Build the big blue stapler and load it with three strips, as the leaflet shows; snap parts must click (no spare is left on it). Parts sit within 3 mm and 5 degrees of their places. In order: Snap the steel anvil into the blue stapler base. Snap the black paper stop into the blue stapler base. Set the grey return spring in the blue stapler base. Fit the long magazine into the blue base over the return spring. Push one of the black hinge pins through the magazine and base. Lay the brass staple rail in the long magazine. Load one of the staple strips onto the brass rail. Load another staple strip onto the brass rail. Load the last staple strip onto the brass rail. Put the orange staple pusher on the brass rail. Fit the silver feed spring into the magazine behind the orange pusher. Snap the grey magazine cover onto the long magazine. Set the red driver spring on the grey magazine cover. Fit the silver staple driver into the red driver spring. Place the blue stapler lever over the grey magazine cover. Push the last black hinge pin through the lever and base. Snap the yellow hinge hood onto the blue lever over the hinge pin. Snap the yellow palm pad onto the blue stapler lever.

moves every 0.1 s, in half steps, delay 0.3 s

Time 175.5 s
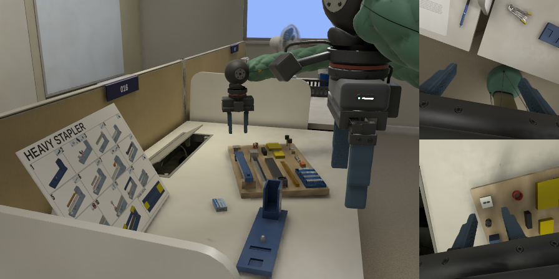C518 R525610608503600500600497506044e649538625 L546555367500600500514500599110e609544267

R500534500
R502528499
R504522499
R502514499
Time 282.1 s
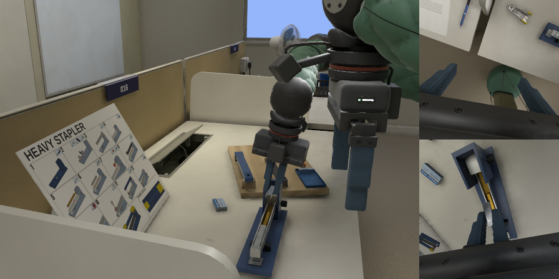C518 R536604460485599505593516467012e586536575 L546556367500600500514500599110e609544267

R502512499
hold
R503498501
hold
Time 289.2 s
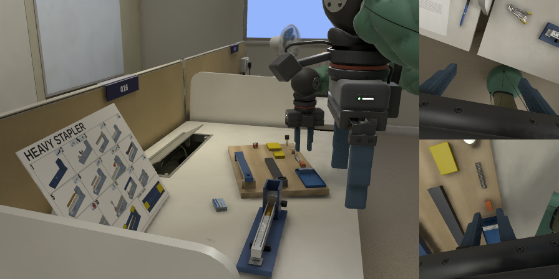C518 R575610560503600499600497506026e675558634 L546556367500600500514500599110e609544267

R503516497
R505534496
R504538499
R502532499501498502500
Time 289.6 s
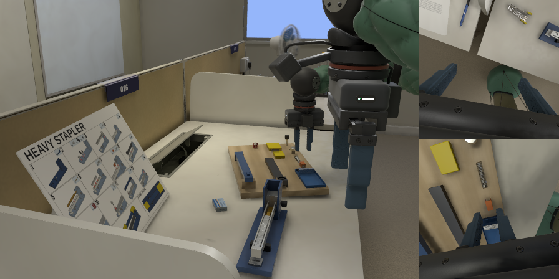C518 R575610560503600499600497506026e675558634 L546556367500600500514500599110e609544267

R502526499
R502518499
R502512499
R502508499
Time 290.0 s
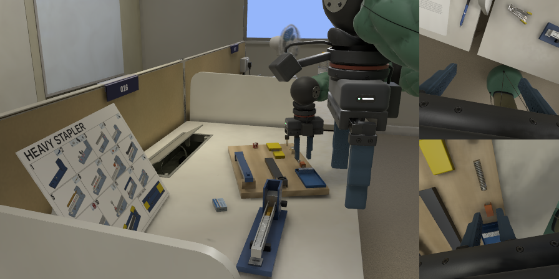C518 R575619560503600500600497507026e675560635 L546556367500600500514500599110e609544267

hold
hold
R502496499500500500482
hold
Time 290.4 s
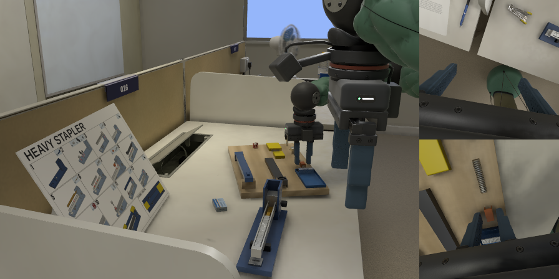C518 R575622560503600500600497507026e675561635 L546556367500600500514500599110e609544267

hold
hold
hold
hold
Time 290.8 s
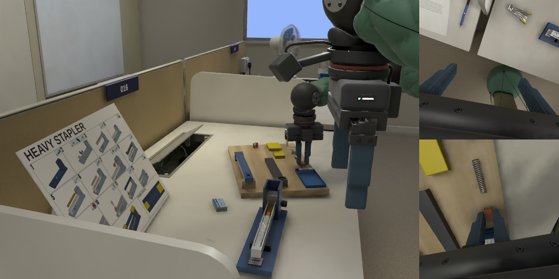C518 R575622560503600500600497507012e675561635 L546556367500600500514500599110e609544267

R501476497e491488499
R498452492501502502500
R490432476501504502500
R483426455501504502500
R477428434501506504500
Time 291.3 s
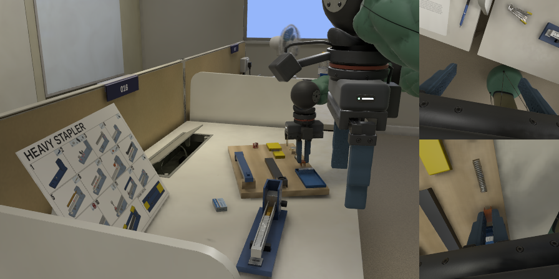C518 R575618560502600499600498507012e675560635 L546555367500600500514500599110e609544267

R470436421501508504500e420464480
R467448412499508504500e409462471
R466456408500508506500e405466466
R466466408500508506500e406470463
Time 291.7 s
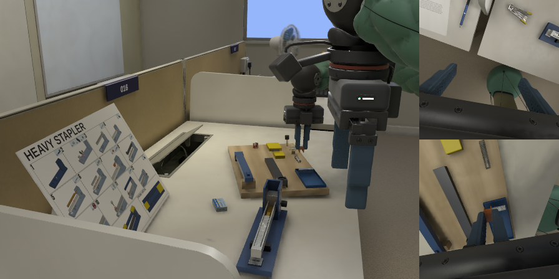C518 R569603547500600500600500502012e663553632 L546556367500600500514500599110e609544267

R463470405500510506500e402470458
R462476401500510506500e397472449
R462480401500510506500e401474446
R462486403501510508500e403478441
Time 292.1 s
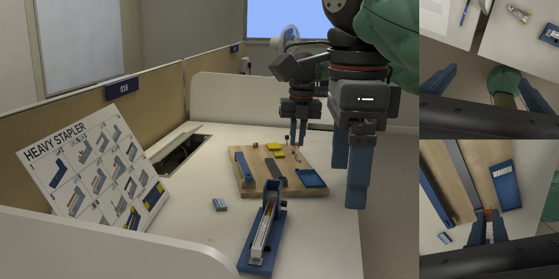C518 R562596529496600501600504496012e648547626 L546556367500600500514500599110e609544267

R462490401501510508500e404478437
R465496404500510506500
R463502405500510506500
R463508405500510506500
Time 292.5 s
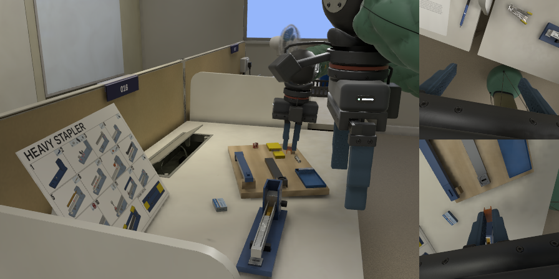C518 R553592508492600502599509488012e628541615 L546556367500600500514500599110e609544267

R462516403500510506500e413494421
R465526406500508506500e420500423
R467536412500506506500e427506425
R473546429500506506500e440518437
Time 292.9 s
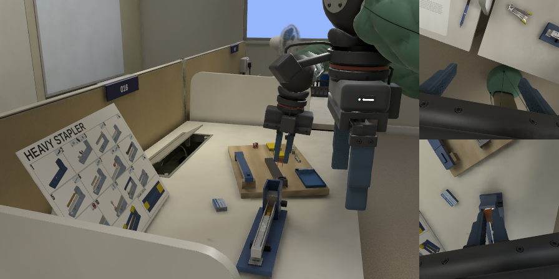C518 R545594487488599503597512481012e609538601 L546556367500600500514500599110e609544267

R479552448499506504500
R490552470499504503500
R496542487499502503500
R501524497
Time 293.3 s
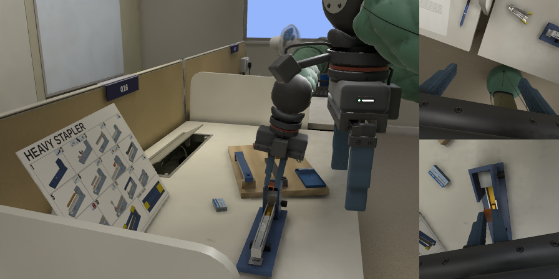C518 R538603470485599505596516476012e594537585 L546556367500600500514500599110e609544267

R503512501
R503502501
hold
hold
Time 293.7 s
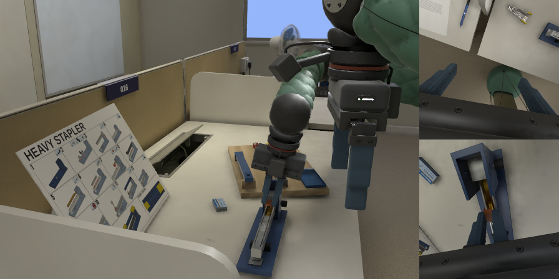C518 R537611466484599505595517475012e590543581 L546556367500600500514500599110e609544267

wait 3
R501498504
hold
R503498503
hold
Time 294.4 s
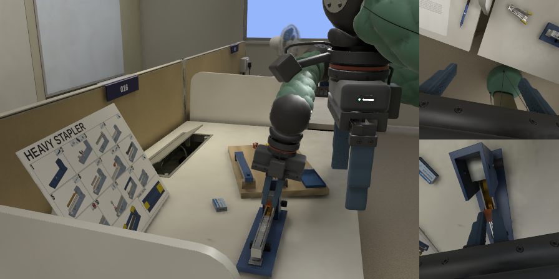C518 R537611466484599505595517475012e590543581 L546556367500600500514500599110e609544267

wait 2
R503500501
R503504501
R502508499
R502508499
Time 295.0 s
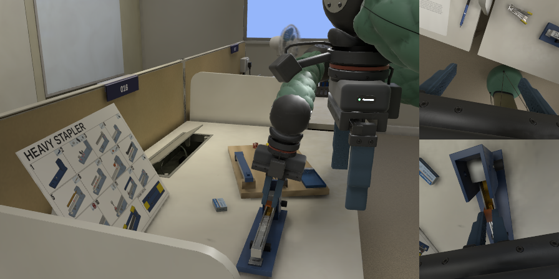C518 R537612467484599505595517475012e590543582 L546556367500600500514500599110e609544267

R504506501
R506504500
R506504500
R503502501498500494500
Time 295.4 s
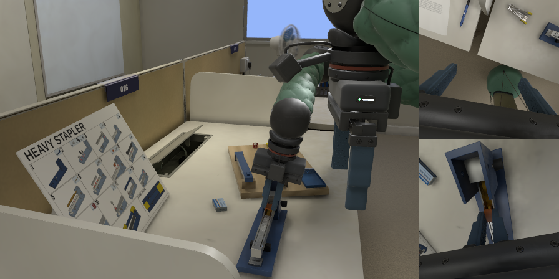C518 R537614466483599505595517475012e589544582 L546556367500600500514500599110e609544267

R500502500495500485500
R497502499493500479500
R497502499495500477500
R500502500497500484500
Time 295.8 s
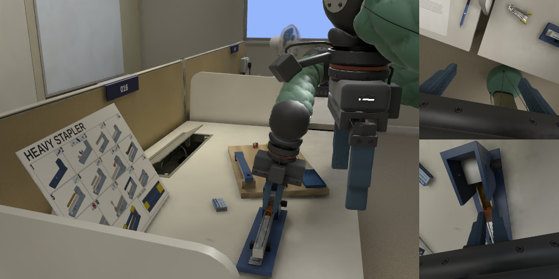C518 R537615466489599503596512474012e589546582 L546556367500600500514500599110e609544267

R502504499
hold
R503498501
hold
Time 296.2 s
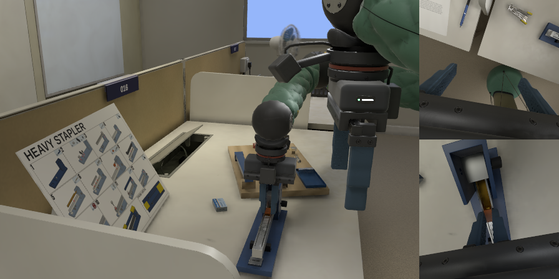C518 R536616466500600500597500474012e588548581 L546556367500600500514500599110e609544267

hold
R503498501500500500510
hold
hold
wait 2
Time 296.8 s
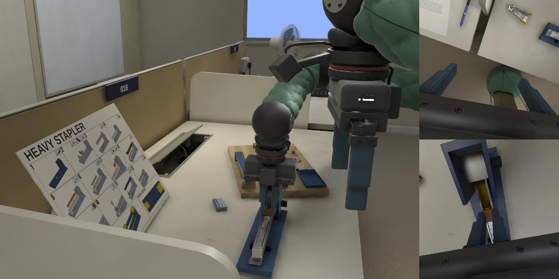C518 R536616466500600500597500474012e588549580 L546556367500600500514500599110e609544267

hold
R503476503500500500504e499490496
R504452507500498500500e504476501
R509430520
R514420537500496500500
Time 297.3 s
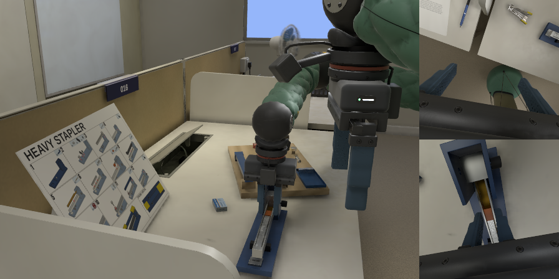C518 R537615466500600501597500474026e588547580 L546556367500600500514500599110e609544267

R521424558500494500500
R527436577500494500500
R531452591499492498500e561490566
R535464596499492498500
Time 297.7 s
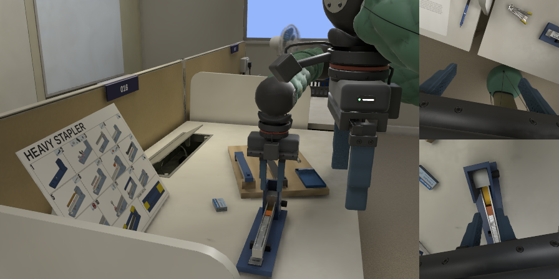C518 R539601471500600501597500477026e592542584 L546556367500600500514500599110e609544267

R536474598499492498500
R536484600499492498500
R538490603500492500500e578518565
R538496603500490500500e580514560
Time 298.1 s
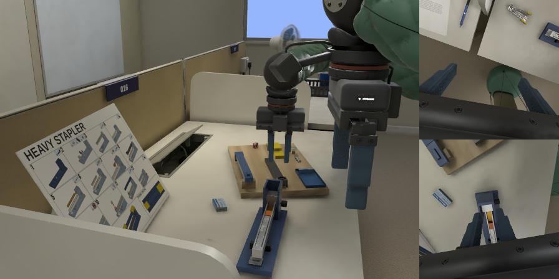C518 R545592490500600500598500482026e606539598 L546556367500600500514500599110e609544267

R536500600499490498500
R535504602499492498500
R535510600499492498500
R536512600502490499500
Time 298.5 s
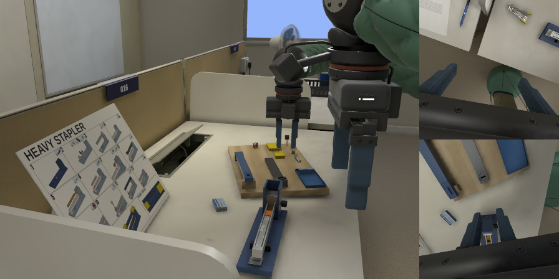C518 R553591512500600499599500489026e624542613 L546556367500600500514500599110e609544267

R536516598502490499500e582524539
R536520598500492500500e588522537
R536524600499492498500
R536526598499492498500
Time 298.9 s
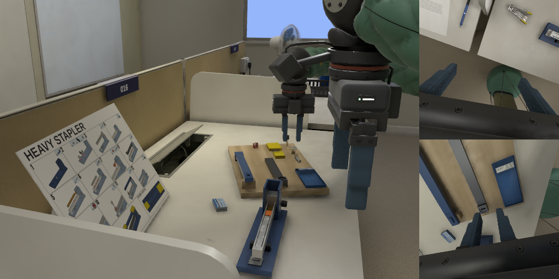C518 R561594536501600500600499497026e649549627 L546556367500600500514500599110e609544267

R533532595500492500500
R531536591502494499500
R528540579502496499500
R525542563500496500500
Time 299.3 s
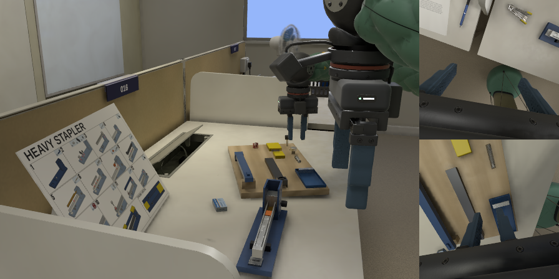C518 R569600557502600499600498503026e669555633 L546556367500600500514500599110e609544267

R519542544500496500500
R511536526
R503520510
hold
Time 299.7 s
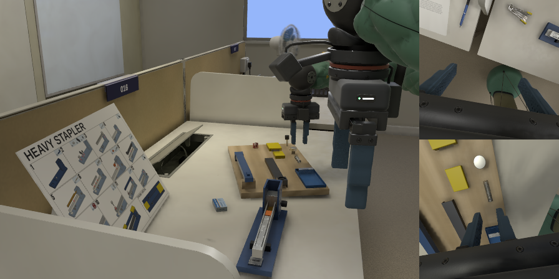C518 R574609571502600499600498506026e680559635 L546556367500600500514500599110e609544267

hold
hold
hold
hold
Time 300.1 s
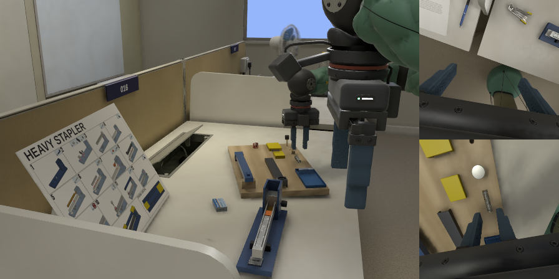C518 R574613573502600499600498506026e683561636 L546556367500600500514500599110e609544267

R501496496
hold
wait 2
R502516499
R502534499e494502500
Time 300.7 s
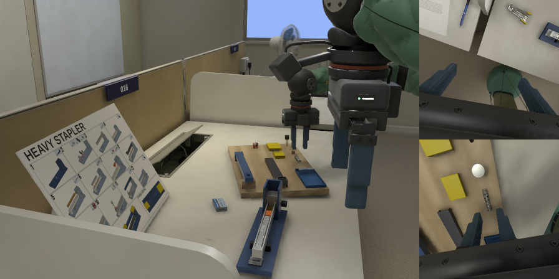C518 R574613573502600499600498506026e683561636 L546556367500600500514500599110e609544267

R502540499e491498499
R502532499501500502500e491502499
R502524499
R502516499
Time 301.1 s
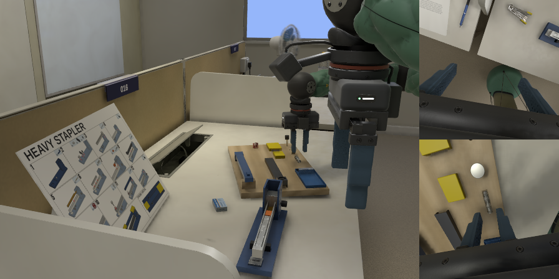C518 R574617572503600499600497506026e683562636 L546556367500600500514500599110e609544267

R502510499
R502506499
hold
hold
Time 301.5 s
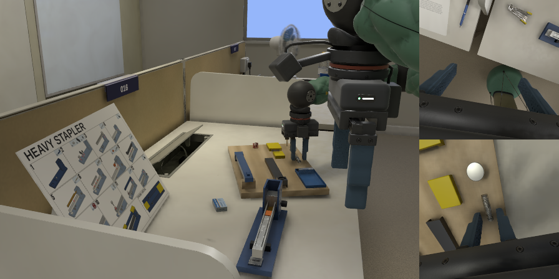C518 R574623573502600499600498506026e683562636 L546555367500600500514500599110e609544267

R502498499500500500481
R502498499
hold
hold
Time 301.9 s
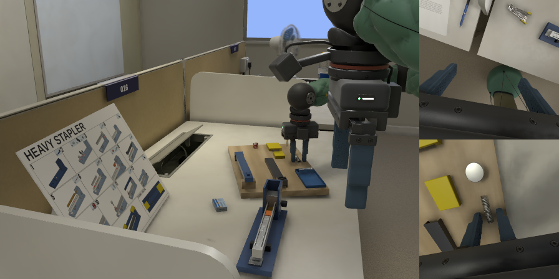C518 R574624573502600499600498506026e683562636 L546556367500600500514500599110e609544267

hold
R502496499500500500496
R502496499500500500504
hold
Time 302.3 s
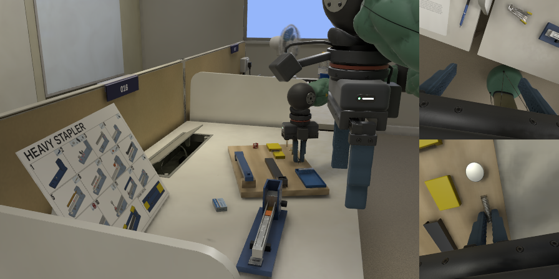C518 R574624573502600499600498506011e683562636 L546556367500600500514500599110e609544267

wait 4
R500476494
R498454486
R488438464500502500500
R482432443500504500500
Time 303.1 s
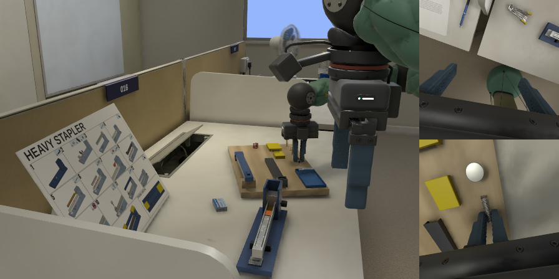C518 R574622572502600499600498506011e683562636 L546556367500600500514500599110e609544267

R476432426500506500500
R473434416500506500500e414468482
R472440412500508500500e411466478
R471444411501508502500e410466475
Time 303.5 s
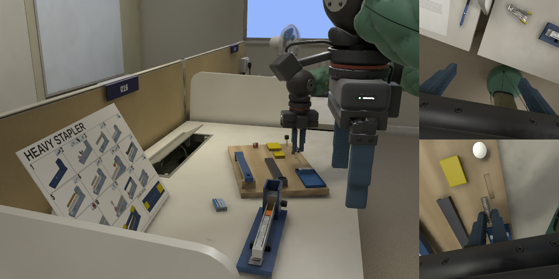C518 R570609561502600499600498503011e673558634 L546556367500600500514500599110e609544267

R470448409500508500500e406468469
R470452407500508500500e405470466
R469456405500508500500e402466458
R469458403499508503500
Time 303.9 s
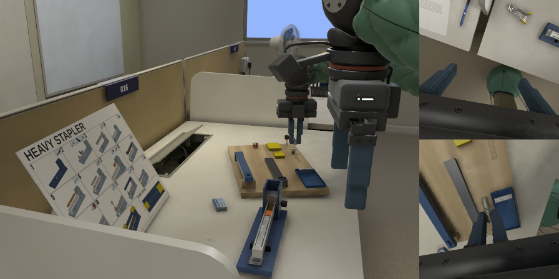C518 R564597543502600499600498498011e655551629 L546556367500600500514500599110e609544267

R468462401499508503500
R469468403500510500500
R466474402500510500500e404470438
R465478400499508503500e406472431
